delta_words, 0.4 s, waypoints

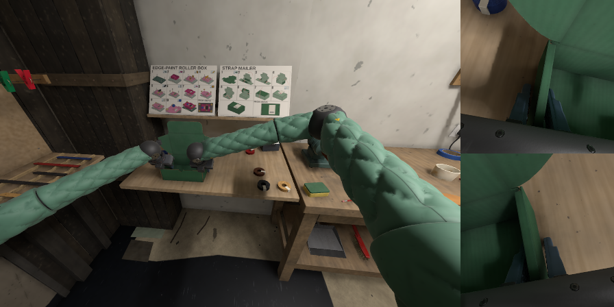R -136 519 681, 4 85 52, 100 1 -9, 22. L -344 512 704, 4 83 56, 100 0 -8, 21. Base. Head -8 31. Camera 541, 0 52 86, 100 0 0

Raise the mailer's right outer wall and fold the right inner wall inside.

R down 10 away 3 tipaway 3 tipright 1 L down 3 away 1 tipaway 1 E501500
